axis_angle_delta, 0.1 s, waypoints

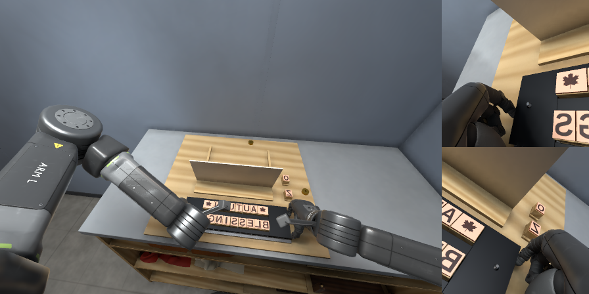R 358 -182 900, -1 7 -100, 100 -2 -2, 36, tips 12 13 125, 14 84 126, 6 43 73, -9 41 64, -21 39 59. L 325 160 896, -2 8 -100, -81 -58 -3, 43, tips 15 -5 124, 18 -82 126, 6 -44 74, -10 -40 66, -21 -39 60. Base. Head 7 42. Camera 76 9 1469, 73 9 -68, 12 -99 0

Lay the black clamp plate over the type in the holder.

right position: -0.1 -0.1 0.1; rotation: 0.77 -0.49 0.42 0.3; gripper: 3.7; thumb: 0.3 -0.2 0.0; index: 0.1 -0.1 -0.1; middle: 0.0 0.0 -0.1; ring: 0.0 0.0 -0.1; little: 0.0 0.0 0.0
left position: 0.0 0.0 0.1; rotation: -0.35 -0.02 -0.94 0.7; gripper: 4.0; thumb: 0.1 0.0 0.0; index: 0.2 0.6 0.0; middle: 0.0 0.0 0.0; ring: 0.0 0.0 0.0; little: 0.1 0.0 -0.1
base: 0.0 0.0 0.0
head: -0.3 0.0
